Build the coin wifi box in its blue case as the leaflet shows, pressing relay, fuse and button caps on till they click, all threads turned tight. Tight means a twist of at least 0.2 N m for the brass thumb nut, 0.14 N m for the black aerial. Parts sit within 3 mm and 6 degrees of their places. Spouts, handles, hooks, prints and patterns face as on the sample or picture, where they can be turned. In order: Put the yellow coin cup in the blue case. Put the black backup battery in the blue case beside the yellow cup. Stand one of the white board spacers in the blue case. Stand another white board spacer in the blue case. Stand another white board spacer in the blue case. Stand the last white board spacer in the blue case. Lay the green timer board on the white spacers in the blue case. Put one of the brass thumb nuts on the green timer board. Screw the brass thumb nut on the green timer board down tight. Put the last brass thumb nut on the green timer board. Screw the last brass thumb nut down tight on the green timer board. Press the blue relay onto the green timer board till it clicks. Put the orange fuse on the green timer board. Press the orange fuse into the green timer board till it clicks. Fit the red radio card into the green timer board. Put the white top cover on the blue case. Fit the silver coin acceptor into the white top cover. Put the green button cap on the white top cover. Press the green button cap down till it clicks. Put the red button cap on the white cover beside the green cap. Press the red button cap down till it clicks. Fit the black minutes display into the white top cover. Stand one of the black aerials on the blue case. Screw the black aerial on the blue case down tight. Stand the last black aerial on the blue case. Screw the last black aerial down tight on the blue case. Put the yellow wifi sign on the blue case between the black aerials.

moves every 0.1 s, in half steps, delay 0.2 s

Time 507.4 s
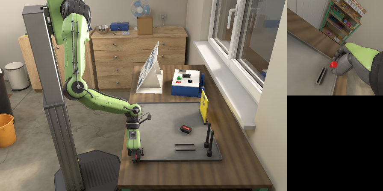C530 R490703454501600500500500400026t516529624i524571625m506571625r490543556e428616467

R524462488492504497500
R548462477489512494500
R570464466489518494500
R583466460489524494500
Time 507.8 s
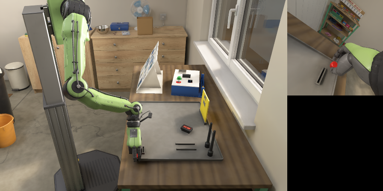C530 R493699453502600497499497400026t516530624i524571626m506571625r490543556e429615465

R588462455489528494500t501516495m500491497
R586458455491532495500
R581454458495536495500i499493498m500488496
R575454463497536495500t502512496i499494499
